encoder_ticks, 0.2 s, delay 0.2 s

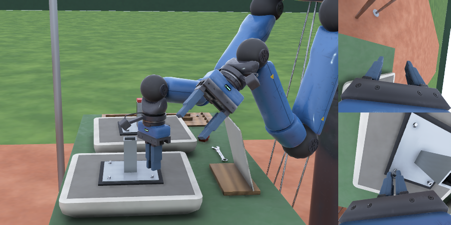R joints -34 43 59 0 -102 -168, 574 113 115, 0 0 -100, 37 -93 0, 12. L joints 20 15 133 0 -98 -113, 552 388 312, 72 26 -64, 69 -17 71, 60. Torso joints 682. Base. Camera 872 1318 587, -26 -93 -25, -96 27 1
1665,2541,2718,2046,884,135,12,2278,2219,3559,2052,938,759,60,682,0,0,2048

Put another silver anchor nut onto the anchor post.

1668,2541,2686,2046,916,132,0,2278,2219,3559,2052,938,759,60,682,0,0,2048
